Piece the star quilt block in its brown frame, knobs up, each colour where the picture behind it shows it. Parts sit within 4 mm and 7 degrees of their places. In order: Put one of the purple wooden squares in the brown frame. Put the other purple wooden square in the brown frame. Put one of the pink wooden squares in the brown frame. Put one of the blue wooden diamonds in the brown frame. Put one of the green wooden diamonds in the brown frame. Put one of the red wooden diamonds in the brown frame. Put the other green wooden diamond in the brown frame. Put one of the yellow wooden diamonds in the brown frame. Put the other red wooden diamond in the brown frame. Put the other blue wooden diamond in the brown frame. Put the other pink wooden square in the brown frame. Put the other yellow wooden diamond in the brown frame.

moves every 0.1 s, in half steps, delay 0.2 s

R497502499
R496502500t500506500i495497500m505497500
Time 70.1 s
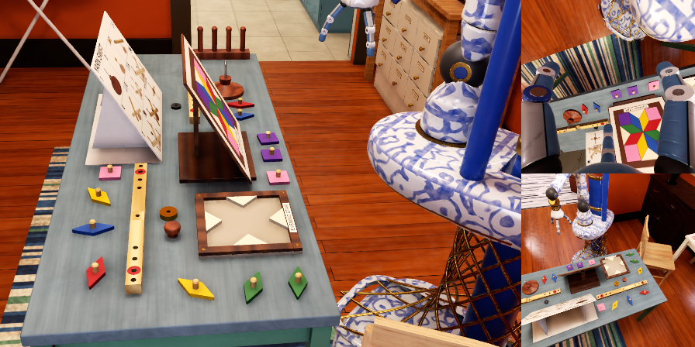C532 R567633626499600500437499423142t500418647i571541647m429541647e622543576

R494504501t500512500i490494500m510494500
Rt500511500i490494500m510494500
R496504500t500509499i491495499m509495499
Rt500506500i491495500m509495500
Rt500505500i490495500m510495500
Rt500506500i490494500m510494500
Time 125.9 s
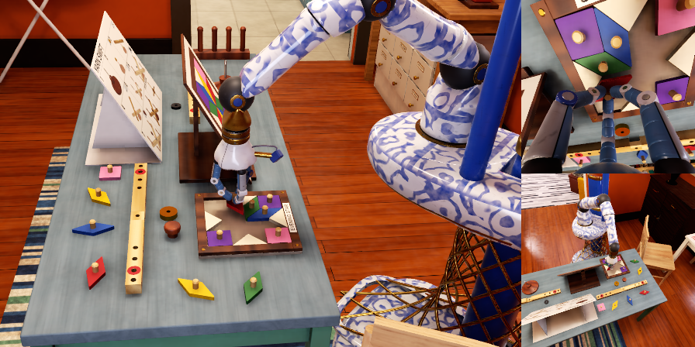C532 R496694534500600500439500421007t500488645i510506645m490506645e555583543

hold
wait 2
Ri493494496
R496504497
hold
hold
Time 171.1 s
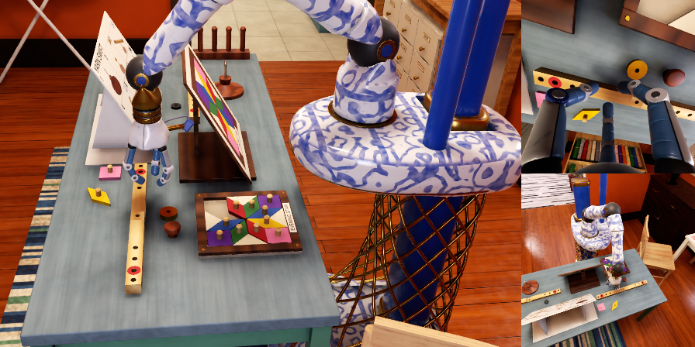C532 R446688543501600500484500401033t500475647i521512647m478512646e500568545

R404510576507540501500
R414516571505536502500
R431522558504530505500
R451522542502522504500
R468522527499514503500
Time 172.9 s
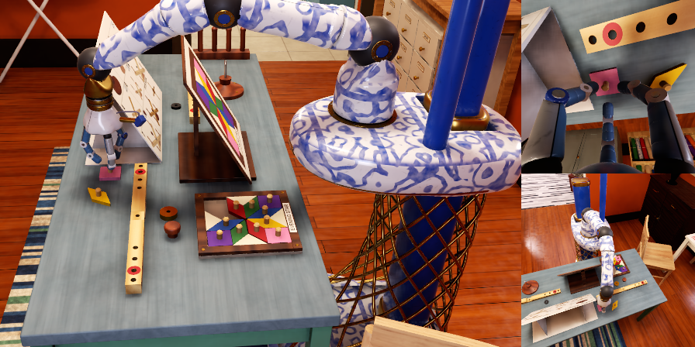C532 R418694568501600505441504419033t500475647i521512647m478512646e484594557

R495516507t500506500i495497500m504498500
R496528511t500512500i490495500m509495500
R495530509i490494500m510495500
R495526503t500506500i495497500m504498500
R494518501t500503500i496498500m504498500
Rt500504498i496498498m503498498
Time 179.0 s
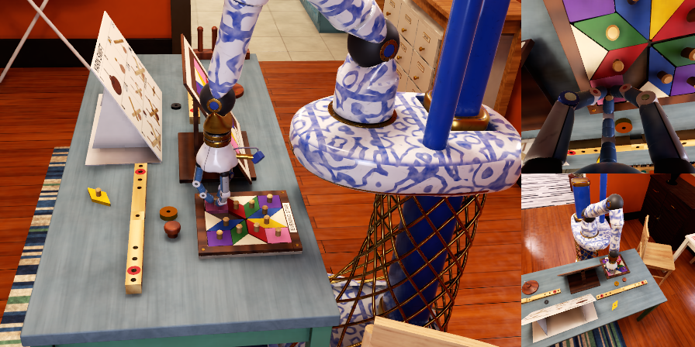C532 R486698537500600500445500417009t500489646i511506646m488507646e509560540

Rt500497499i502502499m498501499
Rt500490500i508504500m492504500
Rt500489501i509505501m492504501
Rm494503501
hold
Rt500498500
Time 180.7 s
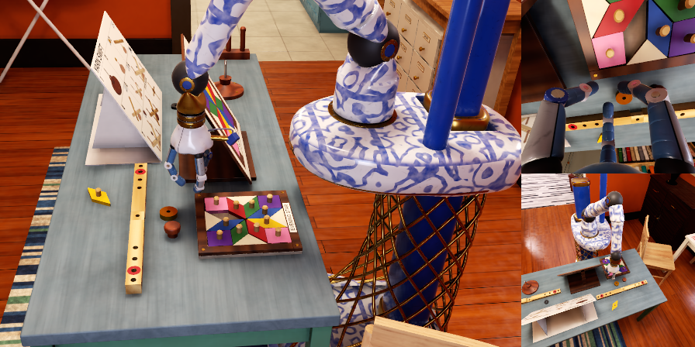C532 R472688538500600500445500417033t500475647i521512647m479512646e511558540

R378506511
R378506511
R383508511
R389512510
R404516509
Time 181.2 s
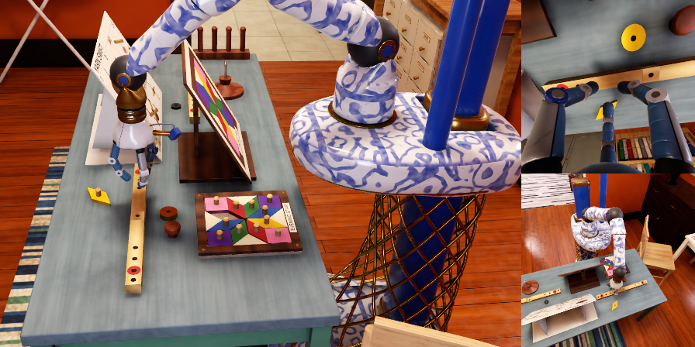C532 R438688541501600500445501417033t500475646i521512647m479512646e498574541

R422522505
R444524503
R465522502
R480518501
R489514501
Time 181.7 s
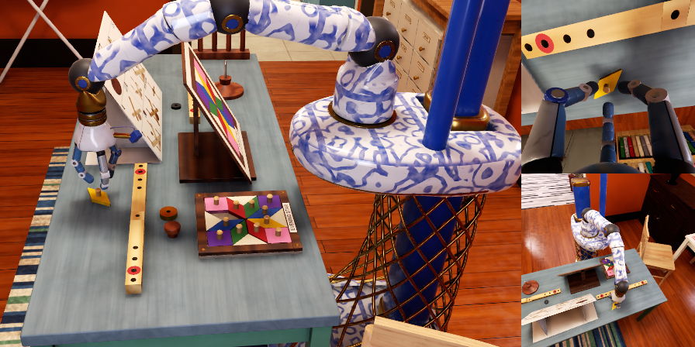C532 R419691543501600500445500417033t500475646i521512647m479512646e487593546

R492510502
hold
hold
hold
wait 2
R493504499
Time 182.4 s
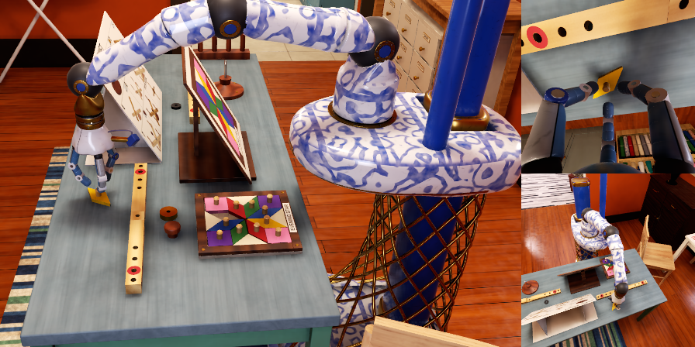C532 R417693543500600500445500417033t500475646i521512647m479512646e486596547

hold
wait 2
R490518507t500505500i495497500m504498500
R489530510t500511500i490494500m509495500
R489532505t500512500i490494500m510494500
R492526502t500503499i495497498m504497499
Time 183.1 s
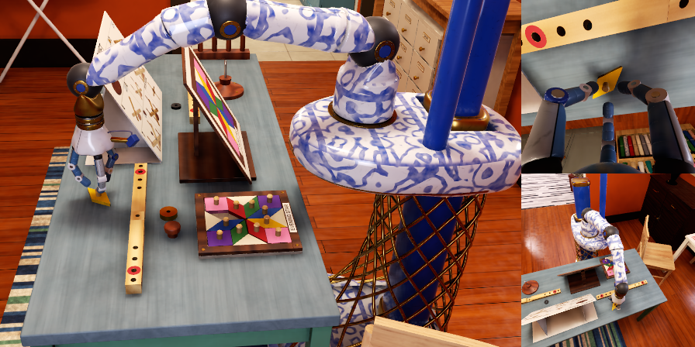C532 R417694543500600500445500417032t500476647i521512647m480512646e486597547

R492518502t500501500i498499500m501499500
R492510502t500501500i498499500m501499500
R494506501t500506499i494497498m505497498
Rt500508497i490494495m510495496
Rt500501500i499500500m501500500
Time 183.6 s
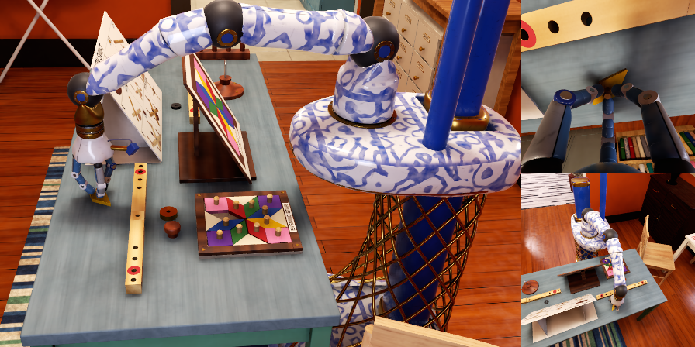C532 R416700544500600500445500417013t500485646i512507647m487507646e485601548

Rt500502499i496498499m503498499
R494502501t500505497i492495496m507496496
R494488501t500508496i489493494m510494494
R497472499500498500500i490494494
R515458495500494500500e527420473
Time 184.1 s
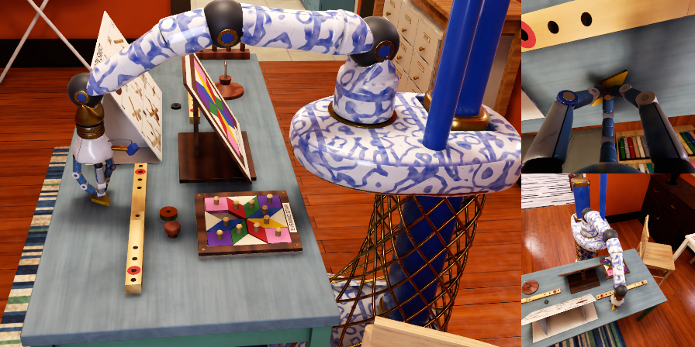C532 R417700544500600500445500417009t500487646i510506646m489506646e485601548

R538452490502488499500e541398469
R568458484501484497500e555382471
R596470478499482498500
R613482471499480498500
R619490471501478497500
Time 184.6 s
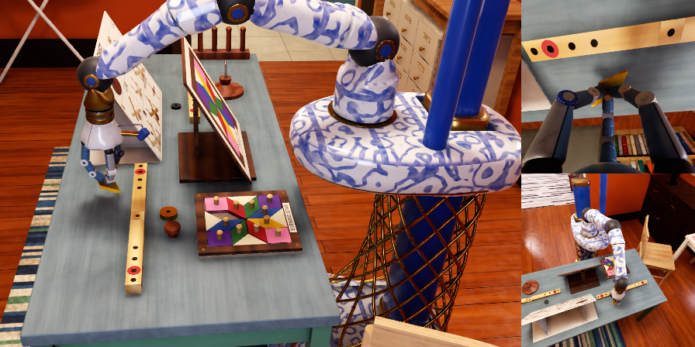C532 R425689542499600500451500413007t500488646i509505646m489506645e491585544

R619496471501478497500
R622498471501480497500
R624498471500478496500
R621498470500478496500e574438484
R617504471501480497500
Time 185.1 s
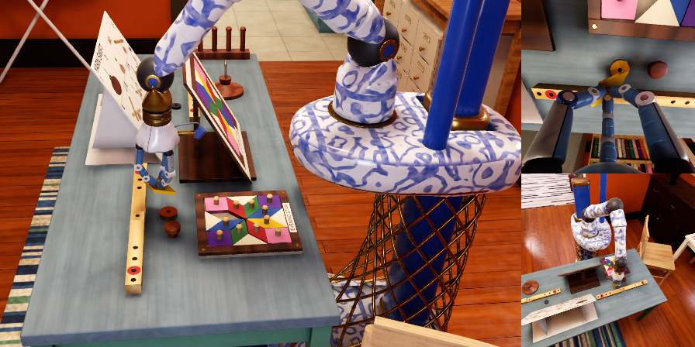C532 R458685534498600500469499405007t500488646i509505646m489506645e507562540

R609514473501482497500
R580528481501484497500
R554540487501486497500
R526538494
R506530499499498498500
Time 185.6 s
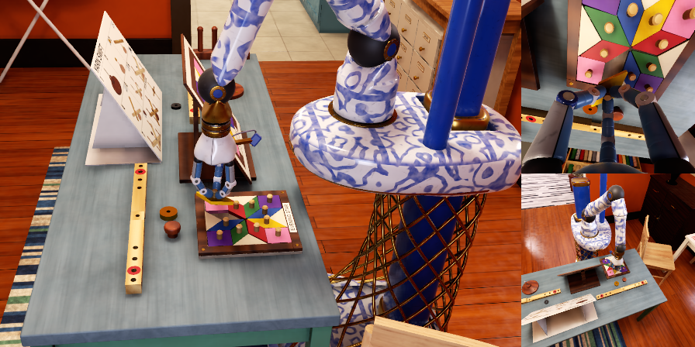C532 R487688527499600500486500401007t500488646i509505646m489506645e518553536

R498522501
R496512502
R498506501
R498504501
hold
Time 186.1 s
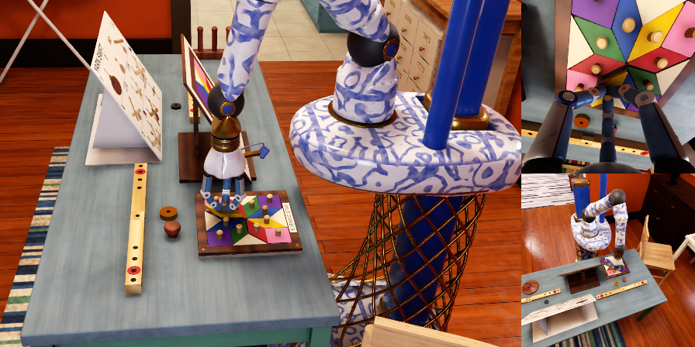C532 R491694526500600500490500401007t500488646i509505646m489506645e515557535

hold
hold
hold
R498502501
R499502503i492494494
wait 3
R499504503500496500500
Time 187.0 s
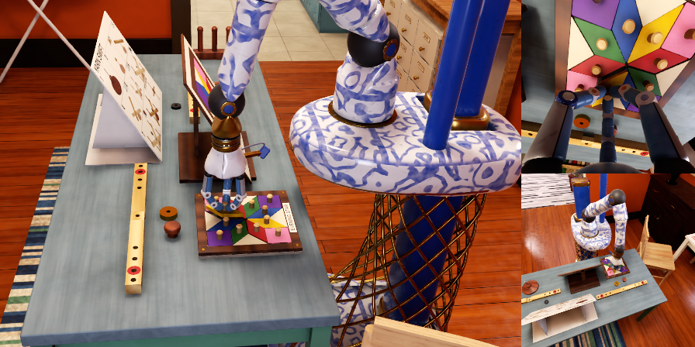C532 R491694526500600500490500401007t500488646i509505645m489506645e515557535

R500506504500494500500
R500508504500496500500
R497510504
R496512502
R496512502
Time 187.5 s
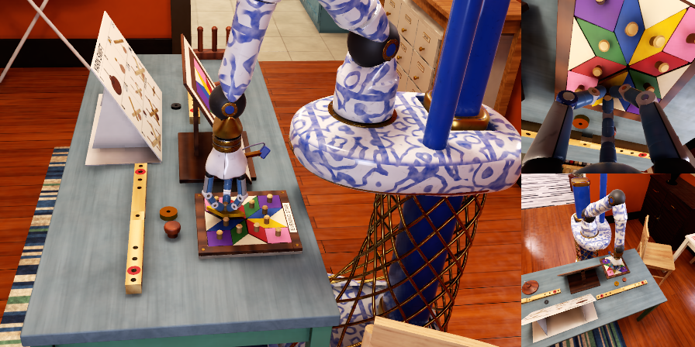C532 R492695527500600500493500400007t500488646i509505645m490506645e514557535

R498512501
R498514501
hold
R498508501
hold
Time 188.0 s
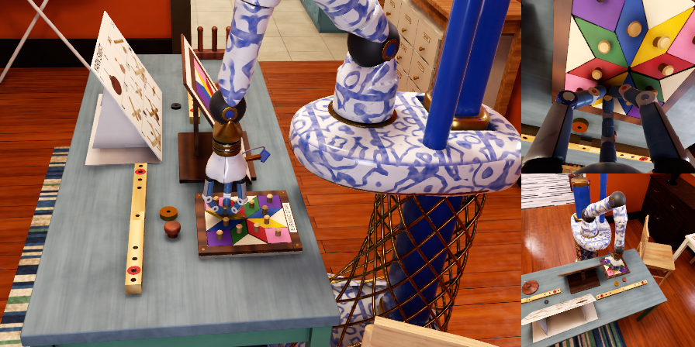C532 R492697527500600500493500400007t500488646i509505645m490506645e512559535

hold
R496502502
hold
Rt500505498i494496497m506496497
Rt500502499i498499499m502499499
Rt500499500i501500500m499500500
Rt500499500i501501500m499501500
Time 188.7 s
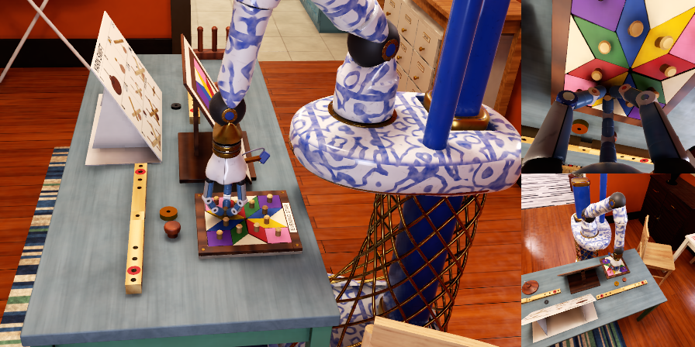C532 R492698527500600500493500400007t500488646i510505645m489506645e512560535

Rt500498500i501501500m499501500
Rt500498500i502501500m498501500
Rt500494500i506503500m495503500
Rt500491500i509505500m492505500
hold
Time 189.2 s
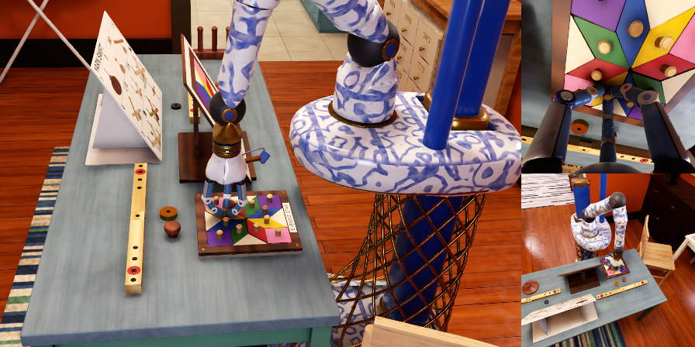C532 R492698527500600500493500400013t500485646i512507646m487507646e512560535

Ri506504501m495503501
Rt500498501i503502501
hold
R498500501t500499500m499501500
R498490501
R499476498
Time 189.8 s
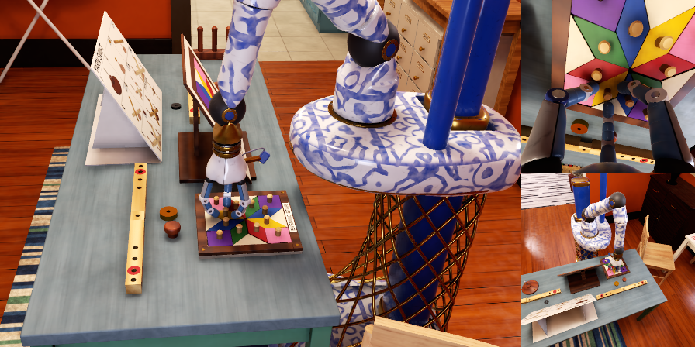C532 R492698527500600500493500400032t500476647i521512647m479512646e512560535

R505458488
R513444476
R531440449
R546444426
R558450409
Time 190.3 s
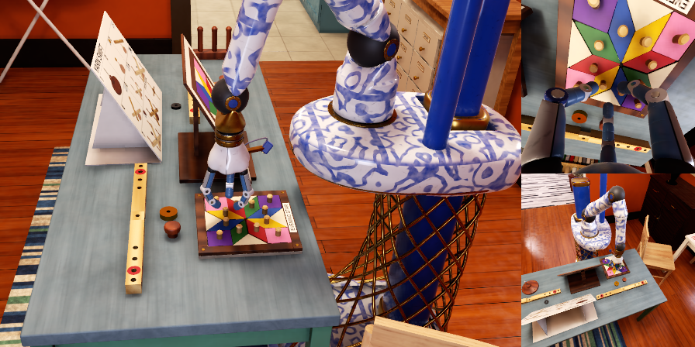C532 R494689524500600500493500400033t500475646i521512647m479513646e520553535

R562458403
R563462402e595480476
R561464406e587486482
R552470419e568488489
R538478437e551490495
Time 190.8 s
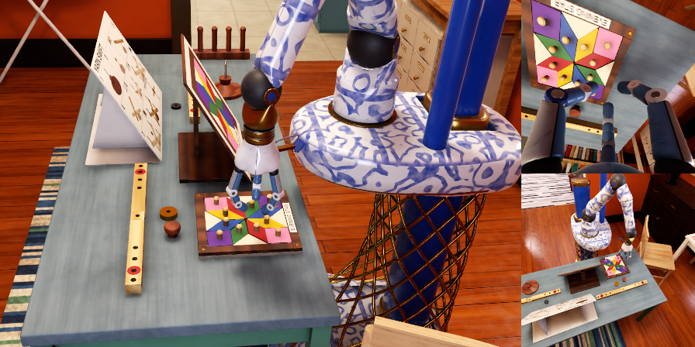C532 R510675501500600501493501400033t500475646i521512647m479513646e542546528

R525486456
R515492472
R508496485
R501500493
R499502498498500501500
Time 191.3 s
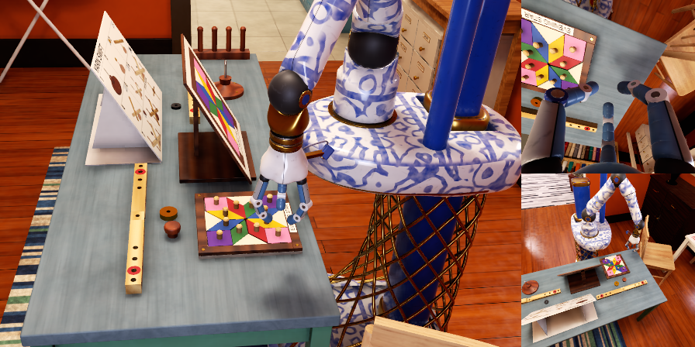C532 R521669485500600501493501400033t500475646i521512647m479513646e551545525

hold
hold
hold
hold
hold
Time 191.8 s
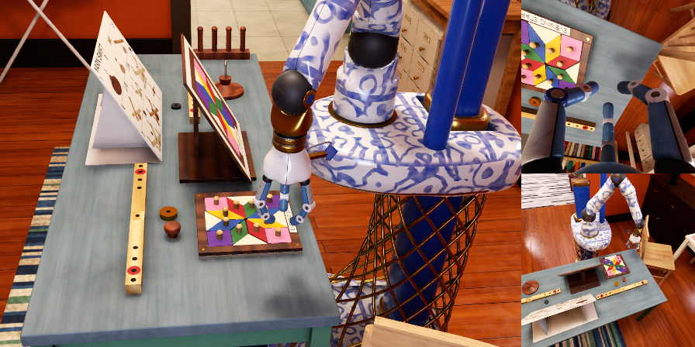C532 R521668484500600500493500400033t500475646i521512647m479513646e552545525

hold
hold
hold
hold
hold
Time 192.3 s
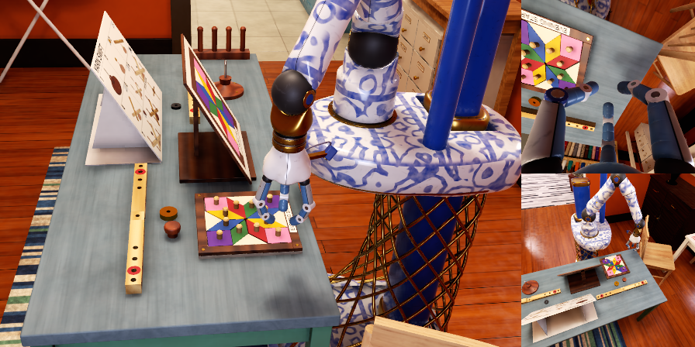C532 R521668484500600500493500400033t500475646i521512647m479513646e552545525

hold
hold
hold
hold
hold
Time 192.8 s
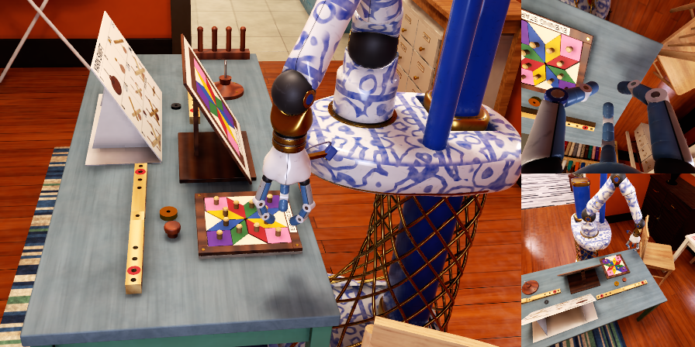C532 R521668484500600500493500400033t500475646i521512647m479513646e552545525

done
